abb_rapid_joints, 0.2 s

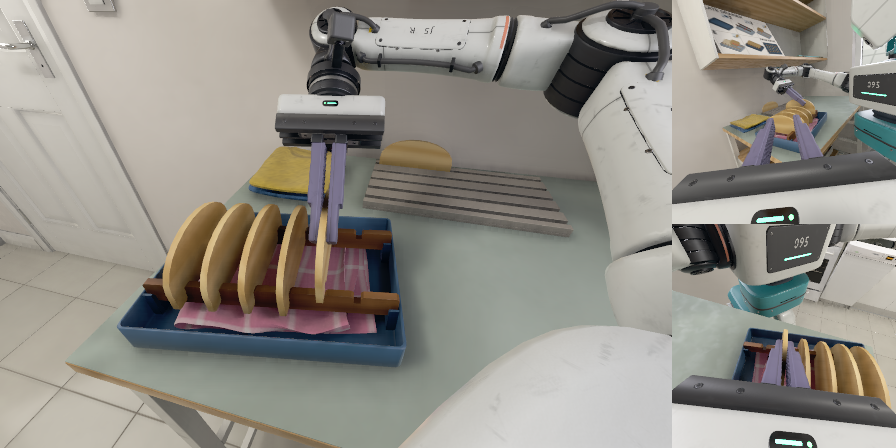R joints 123 50 -117 88 -21 102 -100, 348 -191 124, -57 50 -66, 66 75 0, 7. L joints 107 56 -116 73 13 83 82, 492 178 179, -13 -99 -1, -99 13 0, 35. Torso joints 131. Base. Head -37 38. Camera 139 -52 333, 63 -47 -61, -60 -80 0
T_ROB_R: MoveAbsJ [123.3,50.1,-116.9,88.0,-21.4,102.0,-99.9], vmax, fine, tool0;
T_ROB_R: g_MoveTo 7.5;
T_ROB_L: MoveAbsJ [106.9,55.9,-116.0,73.2,13.1,83.3,81.7], vmax, fine, tool0;
T_ROB_L: g_MoveTo 34.7;
Set_torso [130.7];
Set_base [0.0,0.0,0.0];
Set_head [-36.9,37.9];

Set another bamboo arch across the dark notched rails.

T_ROB_R: MoveAbsJ [122.1,50.4,-117.0,89.0,-22.4,100.7,-100.5], vmax, fine, tool0;
T_ROB_R: g_MoveTo 0.5;
